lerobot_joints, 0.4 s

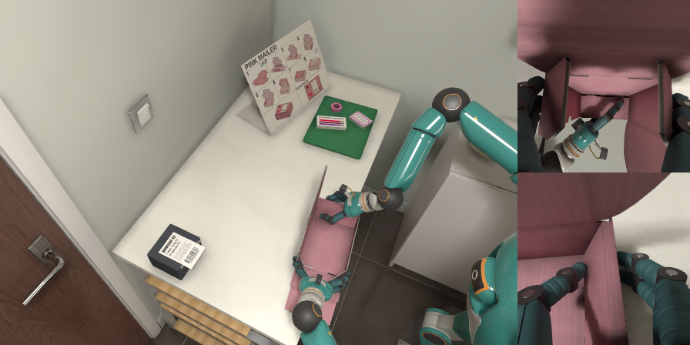R joints 121 52 -121 115 -149 56 27, 587 -131 831, 71 4 -71, 6 -100 1, 30, tips 0 -27 145, 12 19 146, -12 23 147. L joints 59 53 -38 93 -74 56 33, 525 72 829, 6 -82 -57, 100 8 0, 126, tips 0 83 141, 12 -72 146, -12 -75 145. Torso joints 420. Base. Camera 488 572 1880, 28 -55 -78, -89 -45 0
{"right_j1.pos": 120.5, "right_j2.pos": 52.3, "right_j3.pos": -121.2, "right_j4.pos": 114.8, "right_j5.pos": -149.2, "right_j6.pos": 55.7, "right_j7.pos": 27.4, "right_grip.pos": 24, "right_thumb_x.pos": 0.0, "right_thumb_y.pos": -26.7, "right_thumb_z.pos": 145.2, "right_index_x.pos": 11.5, "right_index_y.pos": 18.9, "right_index_z.pos": 146.3, "right_middle_x.pos": -11.5, "right_middle_y.pos": 22.6, "right_middle_z.pos": 146.8, "left_j1.pos": 58.6, "left_j2.pos": 52.7, "left_j3.pos": -38.1, "left_j4.pos": 93.1, "left_j5.pos": -74.4, "left_j6.pos": 56.2, "left_j7.pos": 33.3, "left_grip.pos": 100, "left_thumb_x.pos": 0.0, "left_thumb_y.pos": 83.3, "left_thumb_z.pos": 141.4, "left_index_x.pos": 11.5, "left_index_y.pos": -72.5, "left_index_z.pos": 146.3, "left_middle_x.pos": -11.5, "left_middle_y.pos": -75.4, "left_middle_z.pos": 145.3, "t1.pos": 419.9, "forward.pos": 0.0, "left.pos": 0.0, "turn_left.pos": 0.0}

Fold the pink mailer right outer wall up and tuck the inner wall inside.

{"right_j1.pos": 118.9, "right_j2.pos": 53.8, "right_j3.pos": -120.7, "right_j4.pos": 114.5, "right_j5.pos": -151.8, "right_j6.pos": 54.6, "right_j7.pos": 28.6, "right_grip.pos": 23, "right_thumb_x.pos": 0.0, "right_thumb_y.pos": -27.7, "right_thumb_z.pos": 145.2, "right_index_x.pos": 11.5, "right_index_y.pos": 12.7, "right_index_z.pos": 146.3, "right_middle_x.pos": -11.5, "right_middle_y.pos": 23.3, "right_middle_z.pos": 146.7, "left_j1.pos": 58.8, "left_j2.pos": 52.5, "left_j3.pos": -38.2, "left_j4.pos": 92.7, "left_j5.pos": -74.1, "left_j6.pos": 56.9, "left_j7.pos": 32.3, "left_grip.pos": 99, "left_thumb_x.pos": 0.0, "left_thumb_y.pos": 69.4, "left_thumb_z.pos": 147.4, "left_index_x.pos": 11.5, "left_index_y.pos": -63.7, "left_index_z.pos": 149.4, "left_middle_x.pos": -11.5, "left_middle_y.pos": -69.0, "left_middle_z.pos": 147.5, "t1.pos": 419.7, "forward.pos": 0.0, "left.pos": 0.0, "turn_left.pos": 0.0}
